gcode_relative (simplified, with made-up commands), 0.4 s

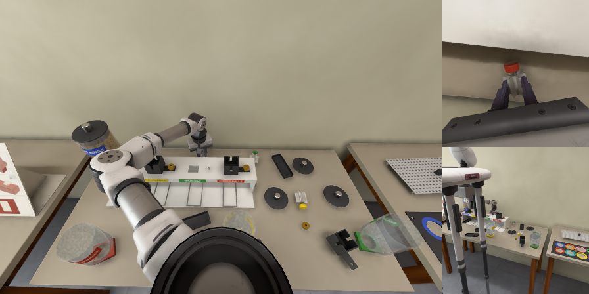R 789 103 56, 1 -1 -100, -32 95 -1, 25. Base. Head 1 49. Camera 249 1 734, 66 1 -75, 1 -100 0

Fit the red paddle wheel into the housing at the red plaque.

G91 G1 X-4.4 Y-6.3 Z87.6 A0.5 B-0.1 C-1.5 S22.0
